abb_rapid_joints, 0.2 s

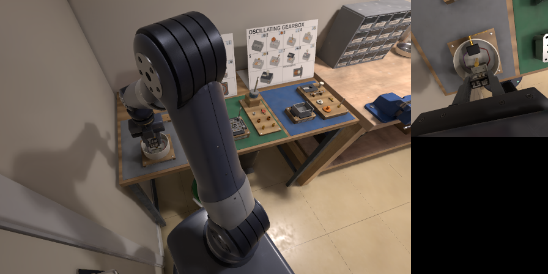R joints -12 31 95 -1 54 25, 467 86 98, 0 -1 -100, -21 -98 1, 37. Torso joints 541. Base. Camera 6 117 677, 53 -30 -80, -49 -87 0
MoveAbsJ [-12.2,30.9,94.9,-0.6,54.4,24.6], vmax, fine, tool0;
g_MoveTo 36.9;
Set_torso [541.5];
Set_base [0.0,0.0,0.0];

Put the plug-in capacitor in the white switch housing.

MoveAbsJ [-12.1,32.8,95.5,-0.6,51.9,24.5], vmax, fine, tool0;
g_MoveTo 28.9;
